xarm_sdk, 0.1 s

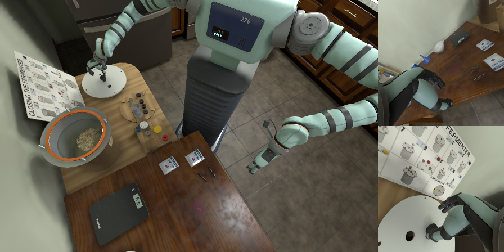R 268 -626 92, 0 0 -100, 39 -92 0, 53, tips 12 6 105, 18 72 106, 3 72 105. L 411 288 223, 0 0 -100, -97 26 0, 32, tips 13 -17 104, 17 -61 105, 3 -62 105. Base. Camera 686 90 868, -42 -13 -90, -44 90 7
right.set_servo_cartesian([268.0, -626.3, 92.5, -179.8, 0.1, 23.2])
right.set_gripper_position(562)
right.move_thumb(12.5, 6.3, 104.7)
right.move_index(17.8, 72.0, 105.6)
right.move_middle(3.4, 72.4, 105.0)
left.set_servo_cartesian([410.6, 288.3, 222.6, 179.8, -0.1, -105.2])
left.set_gripper_position(342)
left.move_thumb(12.5, -16.7, 104.4)
left.move_index(17.5, -61.4, 105.1)
left.move_middle(3.3, -62.1, 105.4)
base.move(0.0, 0.0, 0.0)

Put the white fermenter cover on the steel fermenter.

right.set_servo_cartesian([249.3, -642.5, 73.8, -179.8, 0.1, 16.7])
right.set_gripper_position(565)
right.move_thumb(12.6, 6.0, 104.6)
right.move_index(17.8, 72.2, 105.6)
right.move_middle(3.4, 72.6, 105.1)
left.set_servo_cartesian([410.9, 288.4, 222.7, 179.8, -0.1, -105.1])
left.set_gripper_position(346)
left.move_thumb(12.5, -16.4, 103.7)
left.move_index(17.4, -61.3, 105.0)
left.move_middle(3.3, -62.3, 105.4)
base.move(-0.2, 0.0, 0.0)
